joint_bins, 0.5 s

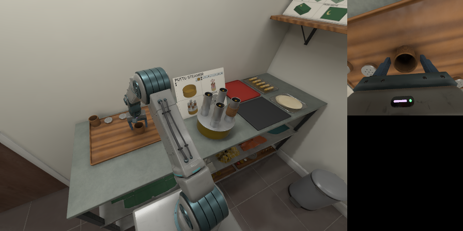R joints -7 46 4 90 -4 44 20, 623 96 873, 1 0 -100, 13 99 1, 82. Torso joints 530. Base. Head -23 44. Camera -1 118 1545, 66 -28 -70, -39 -92 0

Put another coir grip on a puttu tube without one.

128 126 128 128 128 131 128 113 128 128 128 128 128 128
